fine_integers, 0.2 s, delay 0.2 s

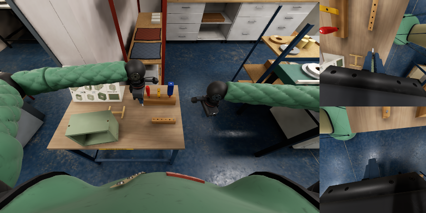R 508 -257 243, 0 0 -100, 99 14 0, 0. L 562 101 314, 0 0 -100, -100 2 0, 8. Base. Head 0 54. Camera 136 -3 859, 57 0 -82, 0 -100 0
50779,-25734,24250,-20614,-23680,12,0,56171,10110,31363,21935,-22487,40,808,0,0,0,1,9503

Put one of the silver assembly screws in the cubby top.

50774,-25714,24257,-20616,-23678,15,45,53376,21587,31341,21929,-22484,-26,0,3,-25,-1,-1,9501
